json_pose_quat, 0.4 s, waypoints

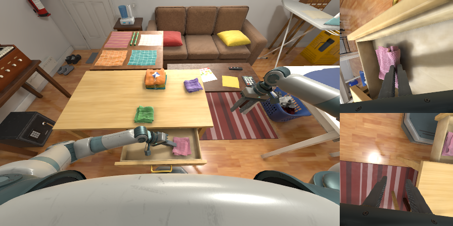R 517 -416 863, -1 18 -98, -1 98 18, 51. L 348 -27 694, 0 -69 -72, 0 72 -69, 7. Base. Head 0 57. Camera 124 -1 1444, 54 0 -84, 0 -100 0
{"right": {"position": [0.517, -0.416, 0.863], "rotation": [0.004, 0.003, -0.996, -0.088], "gripper": 0.051}, "left": {"position": [0.348, -0.027, 0.694], "rotation": [0.002, -0.001, -0.928, 0.372], "gripper": 0.007}, "base": [0.000, 0.000, 0.000], "head": [0.001, 1.001]}

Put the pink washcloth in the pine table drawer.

{"right": {"rotation": [0.004, 0.003, -0.996, -0.089]}, "left": {"position": [0.347, -0.022, 0.684], "gripper": 0.005}, "head": [0.001, 0.998]}
